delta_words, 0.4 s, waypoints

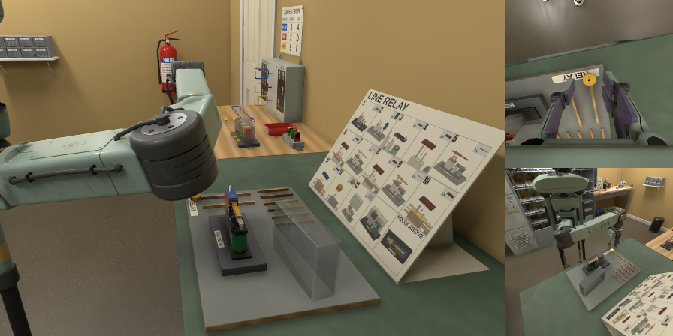R -137 353 804, 0 100 0, -5 0 100, 47. Base. Camera 1266, 1 37 93, 100 -1 0

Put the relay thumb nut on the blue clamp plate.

R right 1 down 15 close 8 B500500500
